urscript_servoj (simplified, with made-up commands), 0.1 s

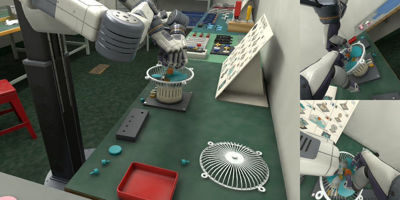R joints 70 17 -92 120 36 -108 111, 433 1 130, 0 0 -100, 97 -25 0, 17, tips 17 24 106, 17 69 108, 6 43 74, -10 40 66, -22 39 60. L joints 25 48 -44 118 82 -50 -37, 417 74 104, 7 -31 -95, -19 93 -32, 62, tips 15 6 125, 15 -97 126, 6 -44 74, -10 -40 66, -21 -39 60. Torso joints 729. Base. Camera 628 -820 459, -28 83 -48, 95 32 0
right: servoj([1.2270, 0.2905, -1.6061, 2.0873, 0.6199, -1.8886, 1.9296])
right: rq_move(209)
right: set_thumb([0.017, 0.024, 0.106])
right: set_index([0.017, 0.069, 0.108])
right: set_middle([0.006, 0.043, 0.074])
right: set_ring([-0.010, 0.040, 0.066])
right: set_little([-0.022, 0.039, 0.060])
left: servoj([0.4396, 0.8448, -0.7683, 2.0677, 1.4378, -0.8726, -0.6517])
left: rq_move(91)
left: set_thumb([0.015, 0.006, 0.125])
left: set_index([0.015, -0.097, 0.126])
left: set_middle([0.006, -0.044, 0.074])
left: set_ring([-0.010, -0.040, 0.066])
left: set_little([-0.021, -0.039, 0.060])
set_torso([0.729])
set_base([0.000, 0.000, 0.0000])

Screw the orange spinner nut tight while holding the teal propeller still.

right: servoj([1.2931, 0.2868, -1.6181, 2.0983, 0.6892, -1.8828, 1.9578])
right: set_index([0.017, 0.070, 0.107])
right: set_ring([-0.010, 0.040, 0.065])
right: set_little([-0.021, 0.039, 0.059])
left: servoj([0.4763, 0.8444, -0.7866, 2.0814, 1.3989, -0.9355, -0.5920])
left: rq_move(131)
left: set_index([0.019, -0.067, 0.127])
set_base([0.000, 0.000, 0.0005])
